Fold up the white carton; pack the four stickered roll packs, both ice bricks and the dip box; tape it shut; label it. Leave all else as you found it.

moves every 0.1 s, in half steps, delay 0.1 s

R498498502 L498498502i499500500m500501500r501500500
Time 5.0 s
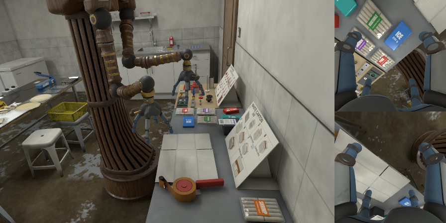C526 R463655512500600500516500599195t500390679i609500679m500609679r391500679e402618590 L524643615500600500484500401195t500610679i610500679m500390679r390500679e421579633

Rt500506500i494500500m500494500r506500500 Lt500494500i494500500m500506500r506500500
Rt500512500i489500500m500489500r511500500 Lt500488500i488500500m500512500r512500500
Rt500511500i489500500m500489500r511500500 Lt500489500i488500500m500512500r512500500
Rt500508500i489500500m500489500r511500500 Lt500492500i489500500m500511500r511500500
Rt500505500i489500500m500489500r511500500 Lt500494500i489500500m500511500r511500500
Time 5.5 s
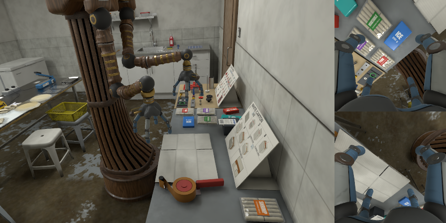C526 R463655512500600500516500599178t500401679i599500679m500599679r401500679e402618590 L524643615500600500484500401177t500599679i598500679m500402679r402500679e421579633

Rt500505500i489500500m500489500r511500500 Lt500495500i489500500m500511500r511500500
Rt500506500i489500500m500489500r511500500 Lt500494500i496500500m500504500r504500500
Rt500507500i489500500m500489500r511500500 Lt500493500i497500500m500503500r503500500
Rt500508500i489500500m500489500r511500500 Lt500500501i494500500m500506500r506500500
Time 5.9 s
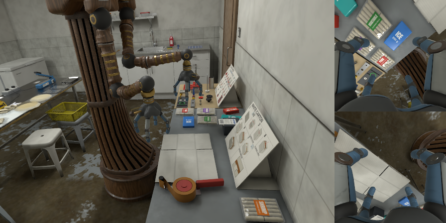C526 R463655512500600500516500599157t500409679i586500679m500586679r414500679e402618590 L524643615500600500484500401158t500591679i586500679m500414679r414500679e421579633

Rt500508500i489500500m500489500r511500500 Lt500489501i476500500m500524500r524500500
Rt500509500i489500500m500489500r511500500 Lt500498500i500500499m500500499r500500499
Rt500509500i489500500m500489500r511500500 Lt500492499i496500500m500504500r504500500
Rt500509500i488500500m500488500r512500500 Lt500502499i512500500m500488500r488500500
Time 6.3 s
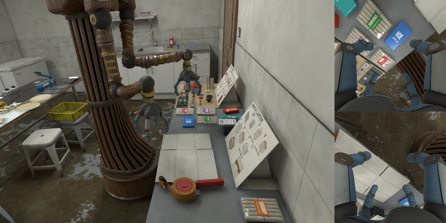C526 R463655512500600500516500599133t500419679i572500679m500572679r428500679e402618590 L524643615500600500484500401136t500582680i573500679m500427679r427500679e421579633

Rt500509500i488500500m500488500r512500500 Li507500500m500493500r493500500
Rt500510500i488500500m500488500r512500500
Rt500512500i487500500m500487500r513500500
Rt500512500i487500500m500487500r513500500
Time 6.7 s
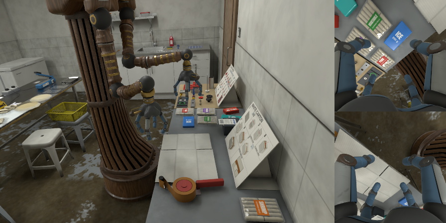C526 R463655512500600500516500599107t500431679i558500679m500558679r442500679e402618590 L524643615500600500484500401148t500584679i584500679m500416679r416500679e421579633

Rt500513500i487500500m500487500r513500500
Rt500513499i487500499m500487499r513500499
Rt500513499i487500499m500487499r513500499
Rt500513500i488500500m500488500r512500500
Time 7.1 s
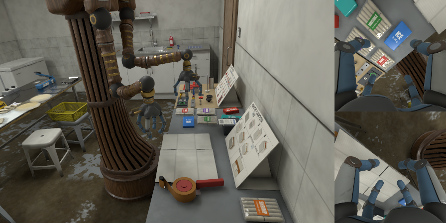C526 R463655512500600500516500599074t500448679i542500679m500542679r458500679e402618590 L524643615500600500484500401149t500584679i584500679m500416679r416500679e421579633

Rt500512500i495500500m500495500r505500500
Rt500512500i495500500m500495500r505500500
Rt500501499i497500499m500497499r503500499
Rt500507497i484500494m500484494r516500494
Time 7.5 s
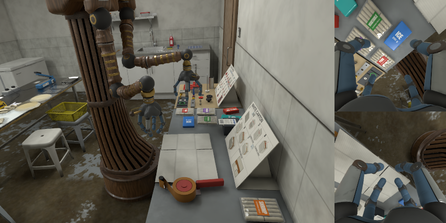C526 R463655512500600500516500599048t500464679i532500679m500532679r468500679e402618590 L524643615500600500484500401149t500584679i584500679m500416679r416500679e421579633

Rt500503500i499500500m500499500r501500500
Rt500502501
Rt500501502
Rt500504498i494500497m500494497r506500497
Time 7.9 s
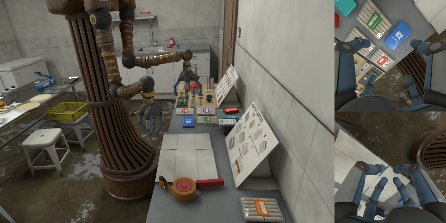C526 R463655512500600500516500599039t500468678i527500678m500527678r473500678e402618590 L524643615500600500484500401149t500584679i584500679m500416679r416500679e421579633

Rt500513493i481500490m500481490r519500490
Rt500502499i498500499m500498499r502500499
Rt500497503i509500504m500509504r491500504
hold
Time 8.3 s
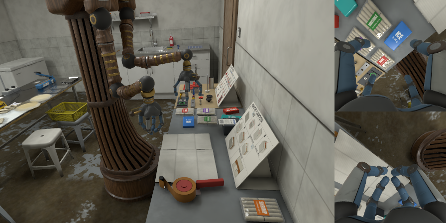C526 R463655512500600500516500599021t500476674i517500673m500517673r483500673e402618590 L524643615500600500484500401149t500584679i584500679m500416679r416500679e421579633

hold
hold
hold
L497498504
R497496506 L497498506
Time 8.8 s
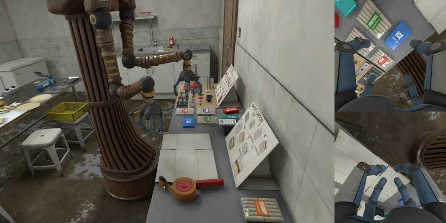C526 R463655512500600500516500599039t500470679i529500678m500529678r471500678e402618590 L524643615500600500484500401149t500584679i584500679m500416679r416500679e421579633

hold
hold
L498498502
B500498499
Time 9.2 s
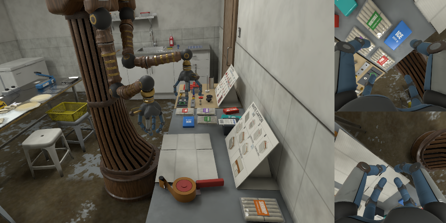C526 R463655512500600500516500599039t500470679i529500678m500529678r471500678e402618590 L523643616500600500484500401149t500584679i584500679m500416679r416500679e421579633

B500494497
R498498500 B501487495
B502481493
B502475490
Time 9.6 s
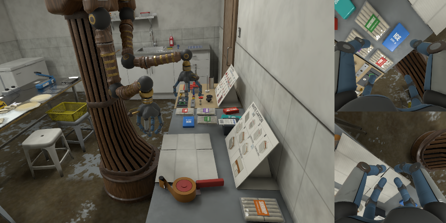C526 R461655508500600500517500599039t500470679i529500678m500529678r471500678e401618587 L522643611500600500483500401149t500584679i584500679m500416679r416500679e420579630

B502469487
B502463485
B502459484
B503456482
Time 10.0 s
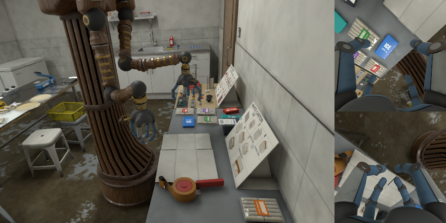C526 R453655490500600500521500598039t500470679i529500678m500529678r471500678e397618573 L519643590500600500479500402149t500584679i584500679m500416679r416500679e418579615

B503452480
B503449479
B503447478
B503445477
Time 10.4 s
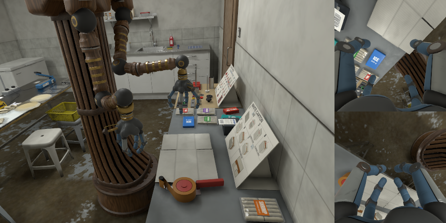C526 R440655464500600500527500596039t500470679i529500678m500529678r471500678e389618551 L512643560500600500473500404149t500584679i584500679m500416679r416500679e412579592

B503444477
B503445478
B503446478
B503447478
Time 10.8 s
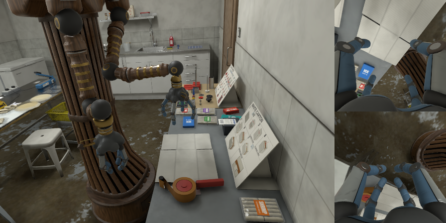C526 R422655436500600500534500594039t500470679i529500678m500529678r471500678e378618527 L501643526500600500466500406149t500584679i584500679m500416679r416500679e404579566

B503449479
B503453481
B503456482
B502460484
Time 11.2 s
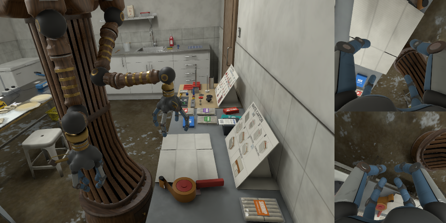C526 R406655412500600501540500592039t500470679i529500678m500529678r471500678e367618505 L489643497500600501460501408149t500584679i584500679m500416679r416500679e395579542

B502465486
B502470487
B502476490
B501482493
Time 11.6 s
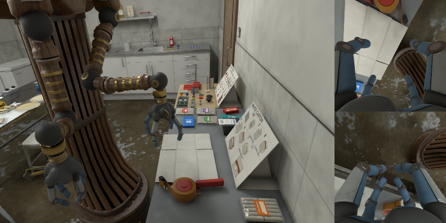C526 R393655396500600500544500590039t500470679i529500678m500529678r471500678e358618490 L481643478500600500456500410149t500584679i584500679m500416679r416500679e388579526

B501488495
hold
hold
hold
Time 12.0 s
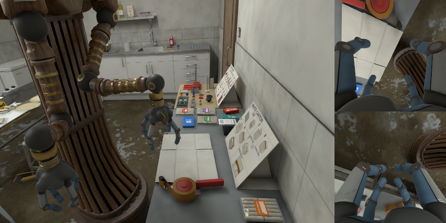C526 R390655392500600501545500589039t500470679i529500678m500529678r471500678e355618485 L478643472500600501455501411149t500584679i584500679m500416679r416500679e385579520

hold
hold
hold
hold
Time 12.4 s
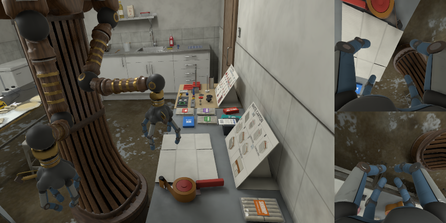C526 R390655392500600500545500589039t500470679i529500678m500529678r471500678e355618485 L478643473500600500455500411149t500584679i584500679m500416679r416500679e386579520

hold
hold
L499498504
hold
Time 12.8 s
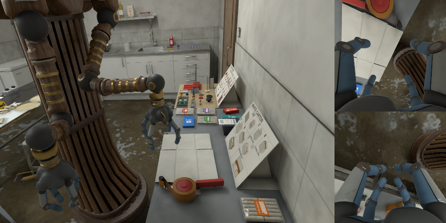C526 R390655392500600500545500589039t500470679i529500678m500529678r471500678e355618485 L478643473500600500455500411149t500584679i584500679m500416679r416500679e385579520

L500496500
L500494498500502500500
L500494498500504498500
L502492498500506498500
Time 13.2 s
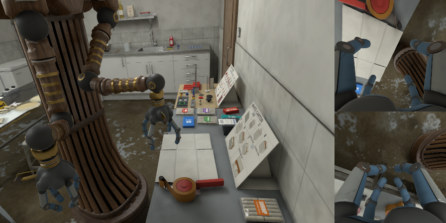C526 R390655392500600500545500589039t500470679i529500678m500529678r471500678e355618485 L479642472500600500454500411149t500584679i584500679m500416679r416500679e386579520

L504488497500508498500
L505486493500510498500
L505484491500510498500e514500498
L508482489500512498500e514502498
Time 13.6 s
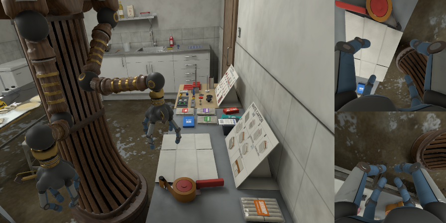C526 R390655392500600500545500589039t500470679i529500678m500529678r471500678e355618485 L480640470502600501448502414149t500584679i584500679m500416679r416500679e387578519

L509480489501514496500e515500496
L508478487501514496500e515498496
L508476487501516496500e517498496
L510476485501518496500e517498494
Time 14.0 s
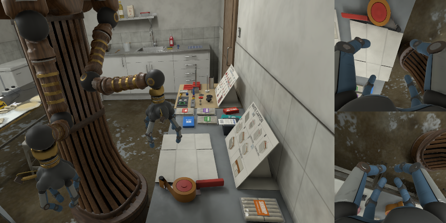C526 R390655392500600500545500589039t500470679i529500678m500529678r471500678e355618485 L482636467504600502439504421149t500584679i584500679m500416679r416500679e389579519

L510474485503518496500e519496494
L508472485503520494500e519496494
L510470483503522494500e519496494
L510470483505524495500e523498495
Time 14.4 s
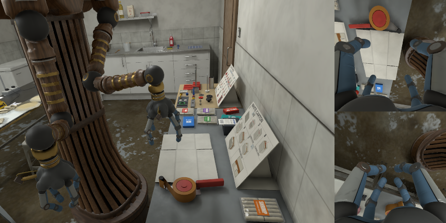C526 R390655392500600500545500589039t500470679i529500678m500529678r471500678e355617485 L484630463508600503428508431149t500584679i584500679m500416679r416500679e393578518

L510468483505524495500e523498495
L510470485507524495500e523496495
L508468485507526493500e525498497
L508468485507528493500e525498497
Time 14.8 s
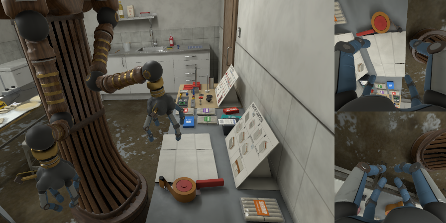C526 R390655392500600500545500589039t500470679i529500678m500529678r471500678e355618485 L487623458513599506417515447149t500584679i584500679m500416679r416500679e397578518

L508470487509528493500e525498497
L510468487511528493500e527498495
L508468489513530494500e527496495
L508470489513532494500e529498498
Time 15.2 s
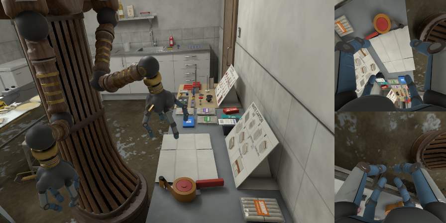C526 R390655392500600500545500589039t500470679i529500678m500529678r471500678e355618485 L489616455520597511408523468149t500584679i584500679m500416679r416500679e402578517

L506470489513532494500e528498500
L505472493517530492500e528498500
L505472495519532492500e528498500
L504476497519532494500e528498500
